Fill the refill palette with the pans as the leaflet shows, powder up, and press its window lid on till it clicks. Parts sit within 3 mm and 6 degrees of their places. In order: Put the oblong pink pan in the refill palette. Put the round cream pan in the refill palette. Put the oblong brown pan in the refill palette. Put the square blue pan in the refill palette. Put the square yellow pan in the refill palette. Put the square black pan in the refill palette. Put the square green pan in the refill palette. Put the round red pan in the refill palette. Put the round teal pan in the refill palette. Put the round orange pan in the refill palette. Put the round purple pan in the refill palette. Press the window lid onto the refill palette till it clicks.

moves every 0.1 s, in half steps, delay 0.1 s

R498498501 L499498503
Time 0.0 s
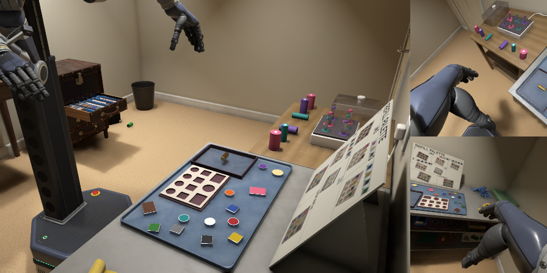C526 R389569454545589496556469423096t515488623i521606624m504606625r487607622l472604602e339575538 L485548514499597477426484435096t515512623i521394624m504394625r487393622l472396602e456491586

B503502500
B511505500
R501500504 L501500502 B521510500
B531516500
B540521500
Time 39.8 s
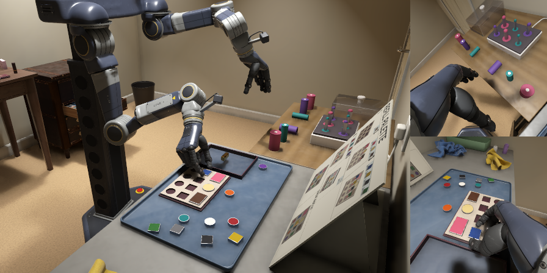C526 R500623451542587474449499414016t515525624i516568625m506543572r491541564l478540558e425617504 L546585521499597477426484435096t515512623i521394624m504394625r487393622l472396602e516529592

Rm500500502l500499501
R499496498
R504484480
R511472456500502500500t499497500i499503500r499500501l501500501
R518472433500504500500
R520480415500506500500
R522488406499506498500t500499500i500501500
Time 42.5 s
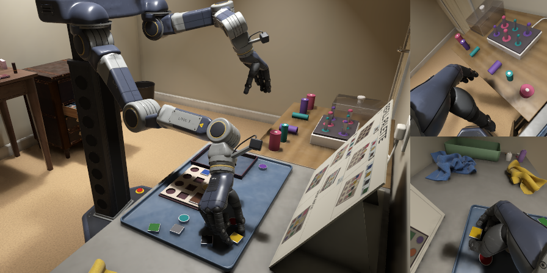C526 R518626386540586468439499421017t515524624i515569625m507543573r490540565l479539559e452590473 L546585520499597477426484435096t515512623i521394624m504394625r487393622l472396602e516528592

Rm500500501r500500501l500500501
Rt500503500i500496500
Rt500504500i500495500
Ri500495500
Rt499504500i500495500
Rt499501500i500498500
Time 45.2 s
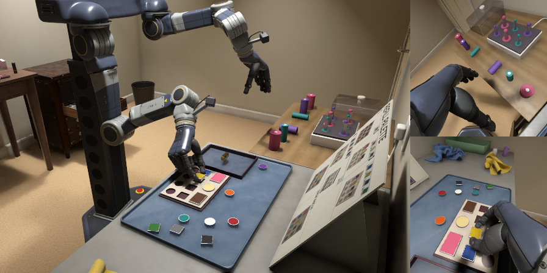C526 R496622442543586473450498414012t515527624i516565626m507544570r490541561l479540556e423617504 L546585521499597477426484435096t515512623i521394624m504394625r487393622l472396602e516529592

R497504499
R497504497
R497502499t501503499i500497499
Rt500501500i500499500
R499500503t500499500i500501500
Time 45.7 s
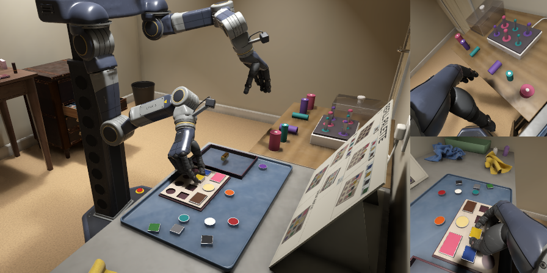C526 R495623441543586473450498413012t516527624i516565626m507544570r490541562l479540556e422617504 L546585521499597477426484435096t515512623i521394624m504394625r487393622l472396602e516529592

Rt500498500i500502500
Rt500497500i500503500
Rt500497500i500503500
Ri500503500
hold
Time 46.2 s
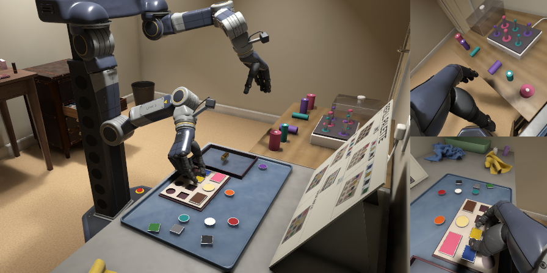C526 R495623441543586473450498413016t516524624i516568626m507544570r490541561l479540556e422617504 L546585521499597477426484435096t515512623i521394624m504394625r487393622l472396602e516529592

hold
hold
R501482477500496500500
R504468448500488500500t500497500i500503500m500500501r500500501l500500501
R505470420500480500500t500499500m500500502r500500502l500500502
R506482403500476500500i500502500m500500504r500499503l500499503e518486454
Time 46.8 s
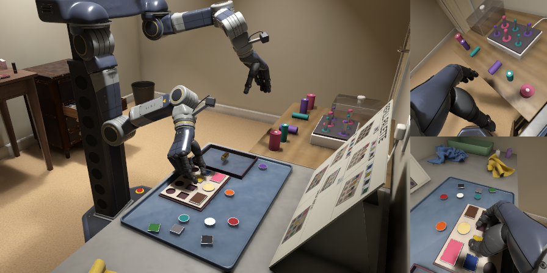C526 R496620436544586475453498412019t515523624i516570626m507544570r490541562l479540556e424617502 L546585521499597477426484435096t515512623i521394624m504394625r487393622l472396602e516529592

R507490394500476500500r500499503
R507494392500474500500r500500502
R507496394499474498500
R507500394499476498500m499500501r500500501l501500501
R506506397500476500500
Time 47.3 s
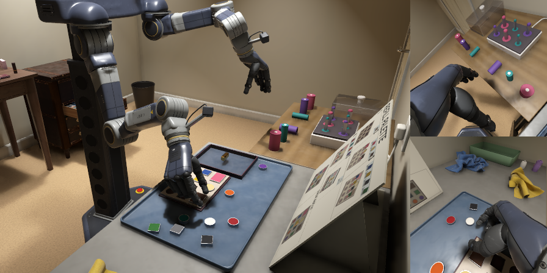C526 R499618408548587487476499403021t515522624i516572626m507543573r490541565l478539559e429612488 L546585521499597477426484435096t515512623i521394624m504394625r487393622l472396602e516529592

R506510403498476501500
R505514425497482499500
R503516453499488498500
R501510478
hold
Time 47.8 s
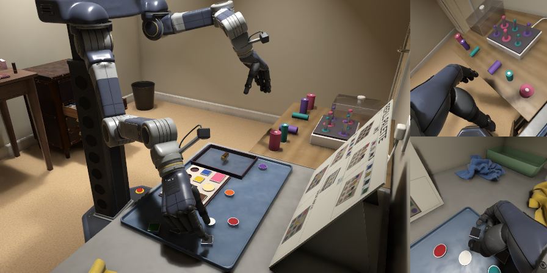C526 R501621385550587496494499400020t515522624i516572626m506543574r490540566l479539560e433603474 L546585520499597477426484435096t515512623i521394624m504394625r487393622l472396602e516529592

R499498503
hold
hold
hold
R500512500
R502522499t499501500i499498500
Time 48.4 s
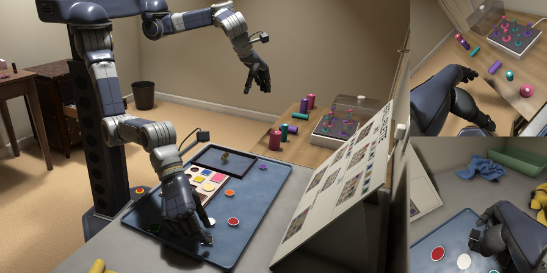C526 R501622384550586496495499400020t515522624i516572626m506543574r490540566l479539560e433603474 L546585520499597477426484435096t515512623i521394624m504394625r487393622l472396602e516529592

R501520502t500504499i500495499m500500499r500500499l500500499
R499510503t500501500i500498500m501500500r499500500l499500500
Rt500501500r499500500l499500500
Rm500500501r500500501l500500501
Rt499503500i499495499l501500500
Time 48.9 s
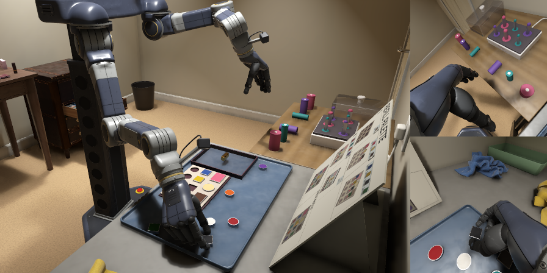C526 R501626384550586496495499400017t516524624i516570626m507543574r489540566l478539560e432604475 L546585521499597477426484435096t515512623i521394624m504394625r487393622l472396602e516529592

Rt500504500i500493499
Ri500494500
Rt499504500i500496500
Rt499502499i500498499m500500499r500500499
Rt499503499i500498499m500500498r500500497l500500498
R499498504t500505499i501496499m500500497
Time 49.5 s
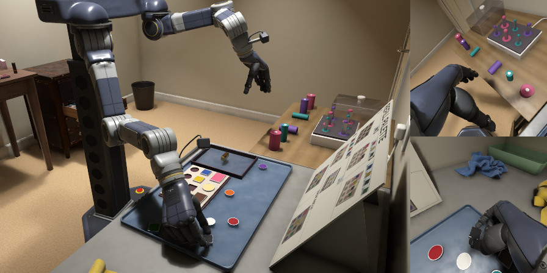C526 R501626384550586496495499400012t516527624i515565625m506543574r490540566l479539560e432603475 L546585521499597477426484435096t515512623i521394624m504394625r487393622l472396602e516529592

R496482518498504501500m500500497r500500497l500500497
R491466537498508501500m500500497r500501498l500501498
R488464565499516498500
R483472588500522500500e485532549
R480480599500526500500
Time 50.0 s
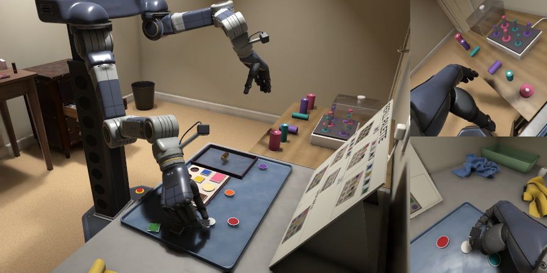C526 R499621394550586491485499401012t516527624i516565625m506543570r490541562l478540556e431607480 L546585520499597477426484435096t515512623i521394624m504394625r487393622l472396602e516529592

R479488602500528500500
R479496602500526500500
R481500601500526500500
R481504595501526502500
R482508586501522502500
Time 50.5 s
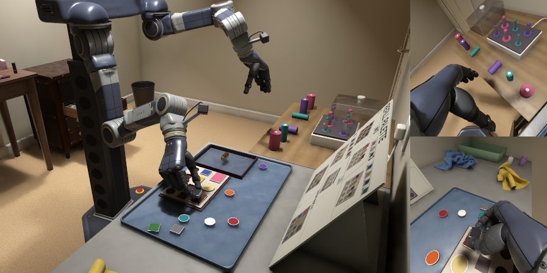C526 R493619420546586478461498408012t516528624i516565625m506543570r490541562l478540556e426615496 L546585521499597477426484435096t515512623i521394624m504394625r487393622l472396602e516529592

R488514565502516499500
R493516542502512499500
R497510522
hold
hold
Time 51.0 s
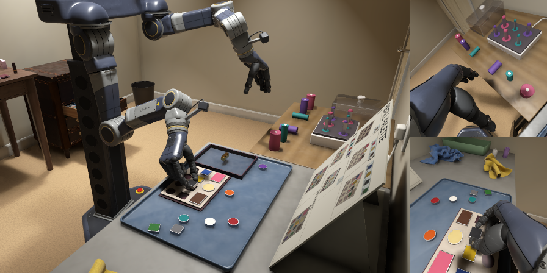C526 R491622433543586474450499413012t516528624i516565625m506543570r490541562l478540556e421617503 L546585521499597477426484435096t515512623i521394624m504394625r487393622l472396602e516529592

hold
R496502501500502500500
R496506499
R498506501500502500500
R498502501t501503499i500497499r500500499
Rt500501500i500499500r500500499
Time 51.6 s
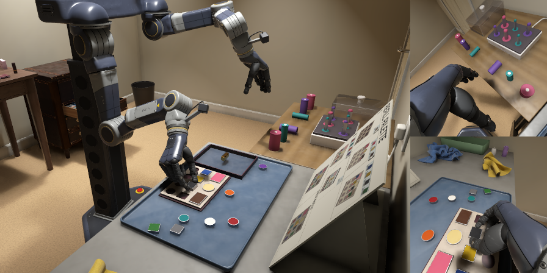C526 R490623432543586473449499414012t516528624i516565625m506543570r490541562l478540556e421617503 L546585521499597477426484435096t515512623i521394624m504394625r487393622l472396602e516529592

Rt500499500i500501500r500500501
Rt500498500i500502500r500500501
Rt500497500i500503500
Rt500498500i500502500
Ri500502500m500500501r500500501l500500501
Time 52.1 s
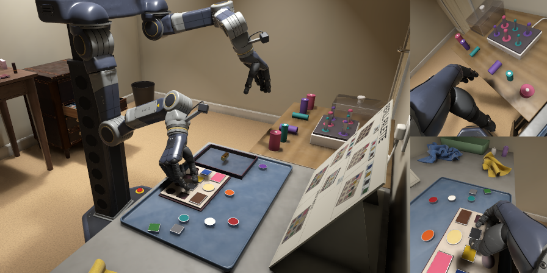C526 R490623432543586473449499414015t516525624i516567626m506543570r490541562l478540556e421617503 L546585521499597477426484435096t515512623i521394624m504394625r487393622l472396602e516529592

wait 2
R493486492500510500500
R487472479500520500500t500498500i500502500
R483472468500528500500m500500502r500500501l500499501
R479482463500534500500i499502500r500500502
R478488459500538500500m500500502
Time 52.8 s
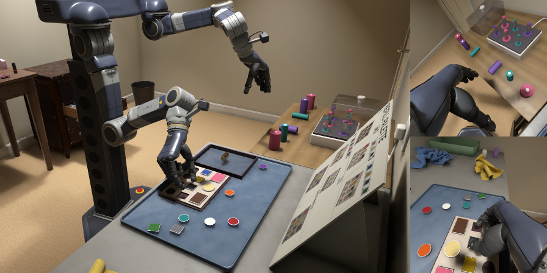C526 R488619428539586468438499421018t516523624i516570626m506543571r490541564l478540557e426616500 L546585521499597477426484435096t515512623i521394624m504394625r487393622l472396602e516529592

R477490457501538502500m500500502l501500501
R477494457501538502500r500499501l501500501
R478496459500538500500l501500501
R478498459500538500500l500500501e530474465
R477498457500538500500
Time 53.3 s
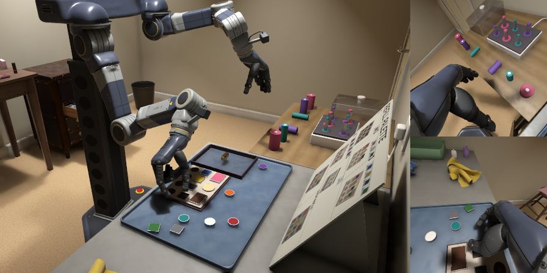C526 R482618415525587457414499448019t515523624i515571626m506543574r490540566l479539559e436611492 L546585521499597477426484435096t515512623i521394624m504394625r487393622l472396602e516529592

R477500457500538500500
R478502459500538500500
R478502459500538500500
R478504459500536500500
R481506462500532500500
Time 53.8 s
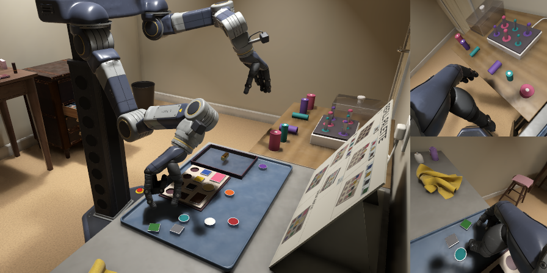C526 R475618403508587451402499483019t515523624i515571626m506543574r490540566l479539559e445602482 L546585521499597477426484435096t515512623i521394624m504394625r487393622l472396602e516529592

R484508470500528500500
R487510479500520500500
R492510488500512500500
R496506495
hold
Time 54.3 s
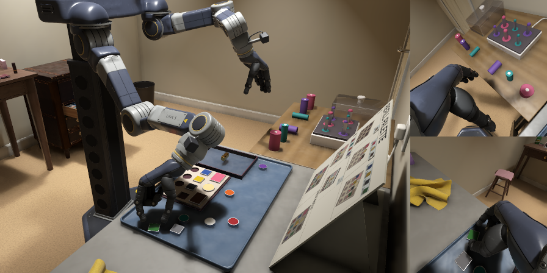C526 R471621395496587451400498506019t515523624i515571626m506543574r490540566l479539559e450593475 L546585520499597477426484435096t515512623i521394624m504394625r487393622l472396602e516528592

hold
hold
R501510502
R504522499t499501500i500499500
R502520499t500504499i501496499m500500499r500501499l500500499
R500510500t500501500i500499500m500500501r499500500l501500500
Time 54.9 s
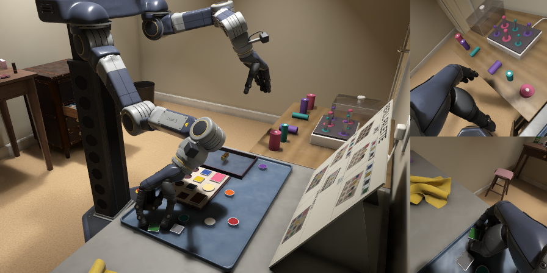C526 R471625394496587451400498506019t515523624i515571626m506543574r490540566l479539559e450593475 L546585521499597477426484435096t515512623i521394624m504394625r487393622l472396602e516528592

Ri500499500
Rr500500501l500500501
Rt500502500i500496500
Rt500504500i500495500
Ri500495500
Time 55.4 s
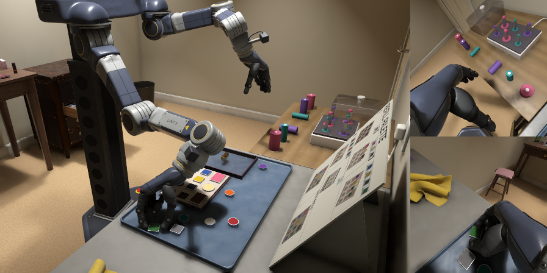C526 R472626394496587451400499506015t516525624i515568625m506543575r490540566l478539560e450593475 L546585521499597477426484435096t515512623i521394624m504394625r487393622l472396602e516528592

Rt499504500i500495500
Rt499500500i500498500
Rt499503499i500496499m500501498r500500498l501500498
R499498504500498500500m500500497r500500497
R501486510500492500500t499505499i500495499m500500497l500500497
R504472518500486500500m500500497r500500497
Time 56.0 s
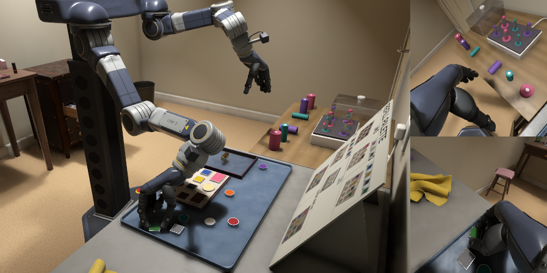C526 R472626394497587452400499504012t515527624i515565625m506544572r490540564l479539558e450593475 L546585520499597477426484435096t515512623i521394624m504394625r487393622l472396602e516529592

R506470525500476500500t501505499r500501498l500500498
R510476530498468501500m500500498
R511482534498466501500
R511486534500466500500
R513490534500466500500
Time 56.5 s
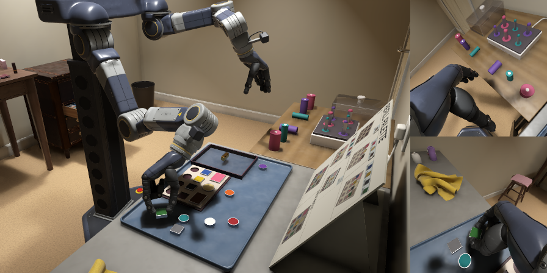C526 R475620401509587452402499478012t516527624i515564626m507544570r490541562l479539556e444602482 L546585521499597477426484435096t515512623i521394624m504394625r487393622l472396602e516528592

R513492534500466500500
R511494534500466500500
R511496534500466500500
R511498532500466500500
R511498532498466501500
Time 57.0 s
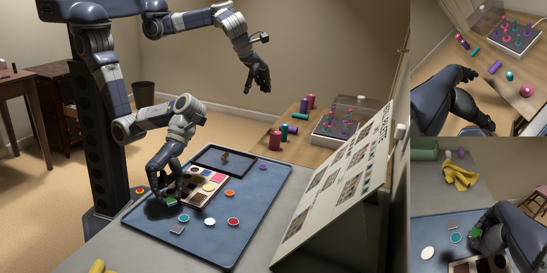C526 R479618410524587458415499448012t516527624i515564626m507544570r490541562l479539556e436610489 L546585521499597477426484435096t515512623i521394624m504394625r487393622l472396602e516529592

R511500532500466500500
R513502532500466500500
R513502532500466500500
R512504530499466498500
R511506526499470498500
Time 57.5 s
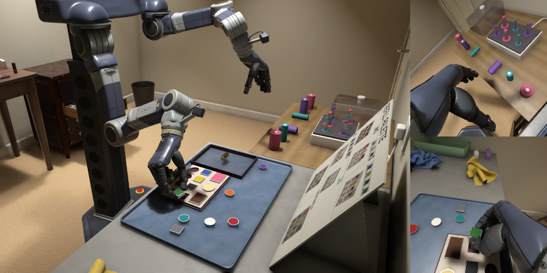C526 R483619419536587468436498423012t516527624i515564626m507544570r490541562l479539556e428615496 L546585521499597477426484435096t515512623i521394624m504394625r487393622l472396602e516529592

R508508523500478500500
R505510515500484500500
R504510511500488500500
R500506506
hold
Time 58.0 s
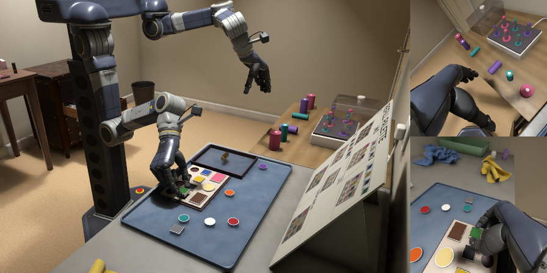C526 R485622424542587475451498413012t516527624i515564626m507544570r490541562l479539556e422617501 L546585521499597477426484435096t515512623i521394624m504394625r487393622l472396602e516529592

hold
hold
R497502499
R497504497500502500500
R497504499
R498502501t500503500i501497499
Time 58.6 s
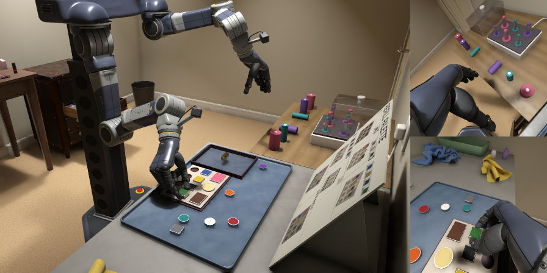C526 R485623423541587474450498413012t516527624i515564626m507544570r490541562l479539556e422617501 L546585521499597477426484435096t515512623i521394624m504394625r487393622l472396602e516529592

Rt500501500i500499500
Rt500499500i500501500
Rt500498500i499502500
Rt500497500i500503500
hold
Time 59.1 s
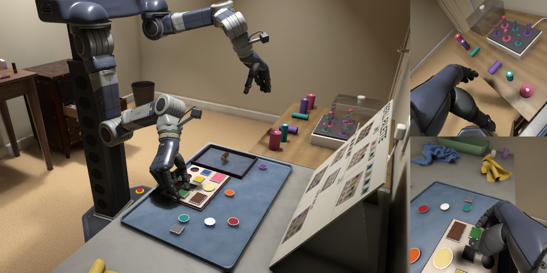C526 R485623423541587474450498414014t515526624i515566626m507544570r490541562l479539556e422617501 L546585521499597477426484435096t515512623i521394624m504394625r487393622l472396602e516529592

hold
hold
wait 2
R510484492500494500500
R525470479500488500500t500497500i500504500
R543470465500480500500t500499500m500500502r500500502l500500502
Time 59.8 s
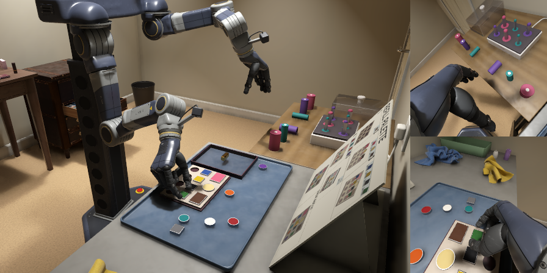C526 R487621422542587476453498412017t515524624i515568626m507543570r490541562l479539556e423617500 L546585521499597477426484435096t515512623i521394624m504394625r487393622l472396602e516529592

R559478455499472498500t500499500e530480450
R565488449499468498500m500499503r500499503
R565494447499468498500i500500499m500500502r500500502l500500502
R563498450499468498500m500500502
R560504453497470499500r500500501
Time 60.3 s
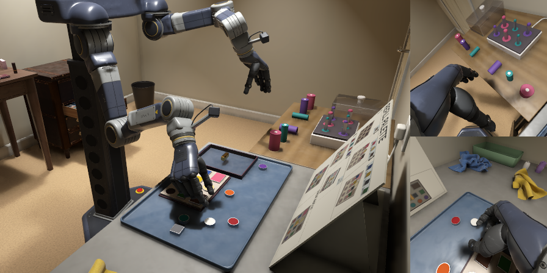C526 R504618409547587488478499403020t515522624i515572625m507543573r490541565l478539559e431611488 L546585521499597477426484435096t515512623i521394624m504394625r487393622l472396602e516529592

R552508460497474499500m500500501
R542510467500480500500
R529512478500486500500
R517512488499492498500
R507508496499496498500
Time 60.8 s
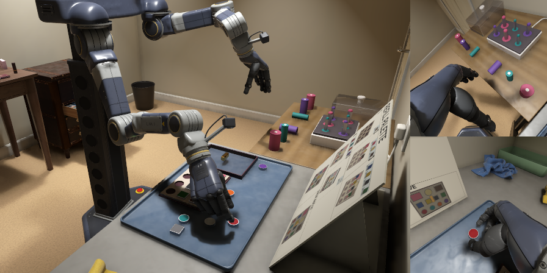C526 R516621400549587498497499400020t515522624i515572625m507543574r490540566l478539559e437604479 L546585520499597477426484435096t515512623i521394624m504394625r487393622l472396602e516529592

hold
hold
R499498503
R499500503
R501510502
R500522500t500502500i500498500
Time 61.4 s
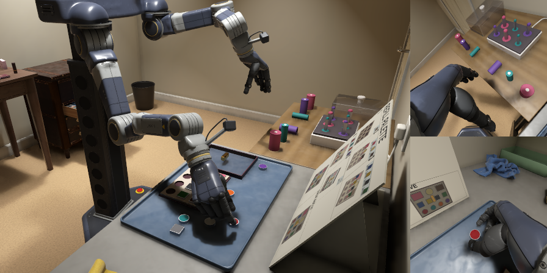C526 R517622399549587498498499400020t515522624i515572625m507543574r490540566l478539559e437604478 L546585521499597477426484435096t515512623i521394624m504394625r487393622l472396602e516529592

R500520500t500504499
R499510503t500501500
R499502503t500503500i500498500
Rt500502500m500501498r500500498l501500498
Rt500503500i500498500m500500497r500500497
Ri500498500l500500497
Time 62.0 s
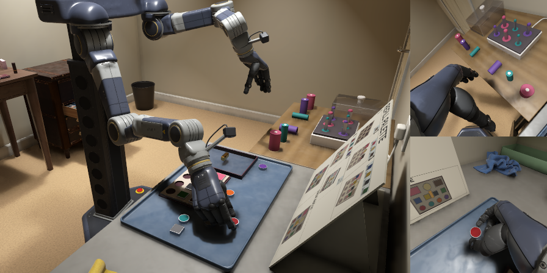C526 R517626399549587498498499400016t516526624i515569625m507543573r491540565l479539559e437604479 L546585521499597477426484435096t515512623i521394624m504394625r487393622l472396602e516529592

Rt499503500i500498500m500500498r499500498
Ri500498500
Rt499503500i500498500m500500499r500501499l500501499
Rt499503499
R499496504t499503499i500497499
R492484515498496501500t499503499
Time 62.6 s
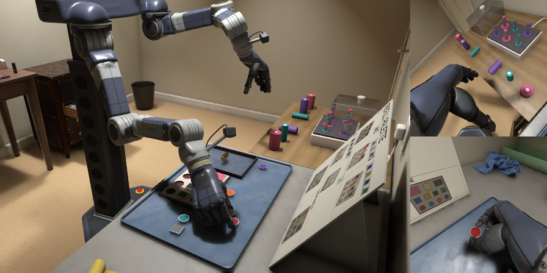C526 R517626399549587498498499400012t516529624i515567625m507543570r490541562l478540556e437604479 L546585521499597477426484435096t515512623i521394624m504394625r487393622l472396602e516529592

R485470532498494501500
R475468557500490500500t501503500
R469472578500486500500
R463480586500486500500
R462488588500484500500
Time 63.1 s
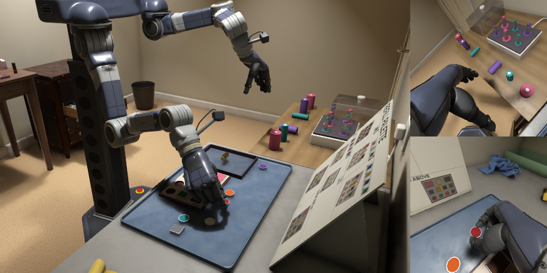C526 R511620412549587501507498400011t516529624i515567625m507543570r490541562l478540556e432609485 L546585521499597477426484435096t515512623i521394624m504394625r487393622l472396602e516529592

R462492588500482500500
R462496588502484499500
R462498590502484499500
R462502590500482500500
R462504588500482500500
